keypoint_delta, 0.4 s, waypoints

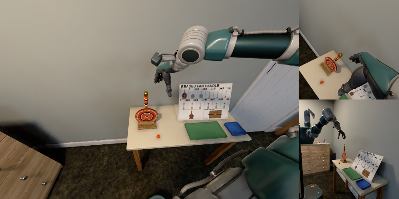R 59 272 388, 0 100 0, -42 0 91, 96, tips 15 -12 123, 21 106 124, 4 106 125, -13 107 122, -28 104 102. Base. Head -25 42. Camera 708, 0 67 74, 100 0 0

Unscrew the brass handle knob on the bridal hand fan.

R499500500501501501501500501 B500469536 E501500
